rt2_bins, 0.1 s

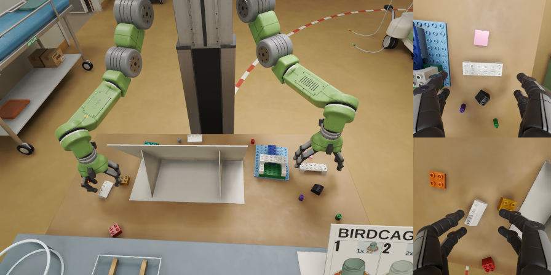R 544 -340 55, 0 0 -100, -34 94 0, 62, tips 19 -39 146, 18 39 147, -18 39 147, -18 -38 147. L 449 426 69, 0 -1 -100, 6 100 -1, 126, tips 18 71 147, 18 -71 147, -18 -71 147, -18 71 147. Base. Camera 1011 117 802, -68 -10 -73, -7 100 -7

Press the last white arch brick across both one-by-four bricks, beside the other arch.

0 128 128 128 128 128 128 129 128 128 128 128 128 128 128 128 128 128 128 128 128 129 125 128 128 128 1 128 128 128 128 128 128 128 128 128 128 128 128 128 128 128
